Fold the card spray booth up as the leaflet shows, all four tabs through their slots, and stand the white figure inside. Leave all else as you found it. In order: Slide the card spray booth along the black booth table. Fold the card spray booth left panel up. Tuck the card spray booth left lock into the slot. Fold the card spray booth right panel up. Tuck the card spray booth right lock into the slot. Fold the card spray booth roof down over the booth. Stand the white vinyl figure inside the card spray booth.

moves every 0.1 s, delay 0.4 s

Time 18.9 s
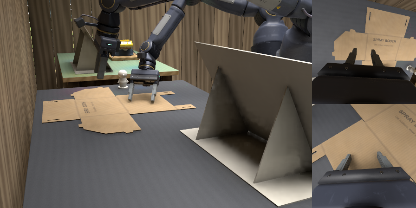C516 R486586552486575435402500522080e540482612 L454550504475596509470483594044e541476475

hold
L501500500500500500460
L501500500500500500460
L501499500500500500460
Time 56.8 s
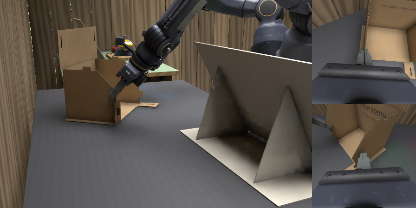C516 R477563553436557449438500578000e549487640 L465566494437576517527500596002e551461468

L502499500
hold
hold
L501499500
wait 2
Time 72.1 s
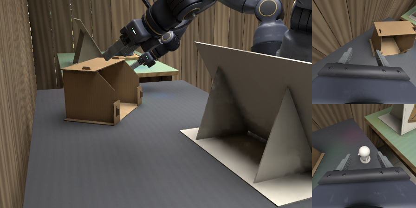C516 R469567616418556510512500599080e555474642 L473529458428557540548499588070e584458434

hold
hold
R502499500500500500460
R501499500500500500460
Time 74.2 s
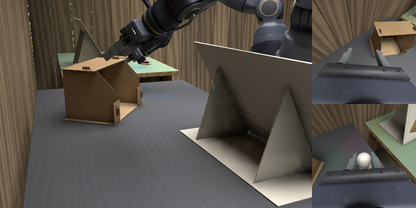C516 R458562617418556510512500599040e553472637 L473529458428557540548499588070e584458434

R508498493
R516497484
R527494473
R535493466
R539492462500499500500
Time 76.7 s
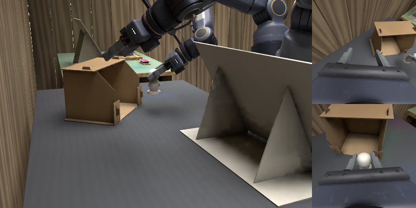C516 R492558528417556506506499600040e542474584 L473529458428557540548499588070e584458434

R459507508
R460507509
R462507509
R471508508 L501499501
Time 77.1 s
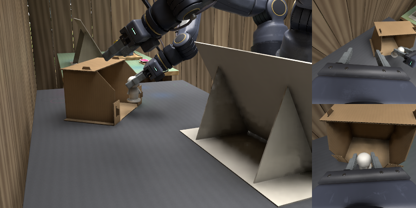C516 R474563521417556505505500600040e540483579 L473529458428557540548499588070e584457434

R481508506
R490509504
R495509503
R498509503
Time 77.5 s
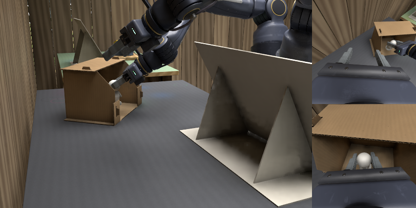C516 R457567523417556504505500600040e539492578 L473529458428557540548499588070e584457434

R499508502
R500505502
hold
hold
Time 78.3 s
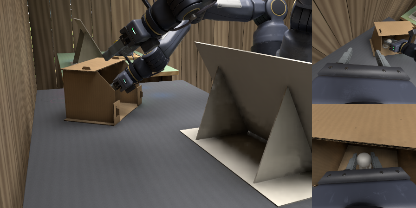C516 R451574524417556504505500600040e538499576 L473529458428557540548499588070e584457434

hold
hold
R501499501500500500540
hold
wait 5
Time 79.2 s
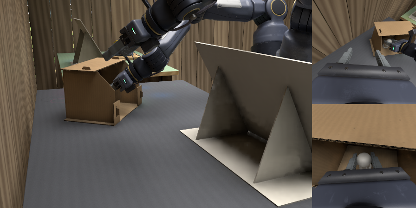C516 R451574525417556504505500600041e538499577 L473529458428557540548499588070e584458434

hold
R506497501
R514494499
R523490497
R530487495
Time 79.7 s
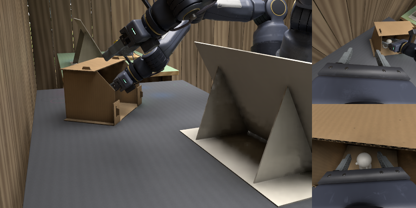C516 R451574525417556504505500600080e538499577 L473529458428557540548499588070e584458434

R536483494
R538479494
R541475494
R544471493
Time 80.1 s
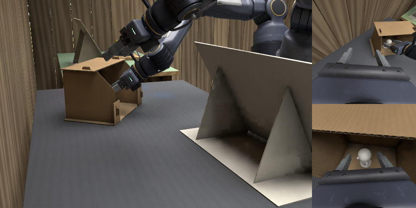C516 R458571524417556504505500600080e538495578 L473529458428557540548499588070e584458434

R545469493
R545468492
R540472494
R531479495
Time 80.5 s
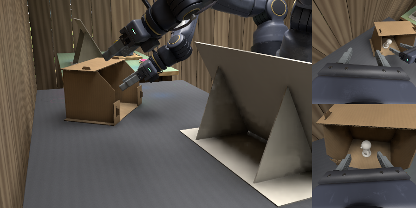C516 R474562521417556504504500600080e540484580 L473529458428557540548499588070e584458434

R519487498
R509494499
hold
hold
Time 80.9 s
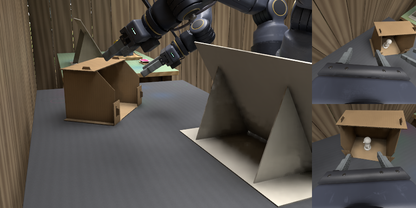C516 R491550518417556504504500600080e544472579 L473529458428557540548499588070e584458434

hold
hold
hold
hold
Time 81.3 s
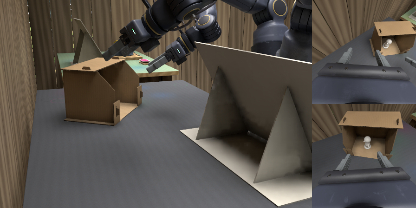C516 R494548517417556504505500600080e545470579 L473529458428557540548499588070e584458434

hold
hold
hold
hold
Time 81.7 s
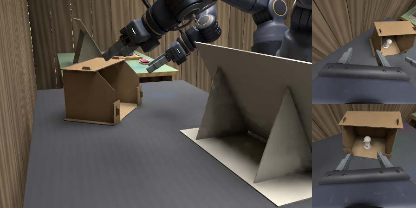C516 R494548517417556504505500600080e545470579 L473529458428557540548499588070e584458434

hold
hold
hold
hold
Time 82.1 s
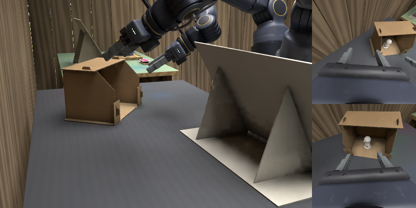C516 R494548517417556504505500600080e545470579 L473529458428557540548499588070e584458434

done
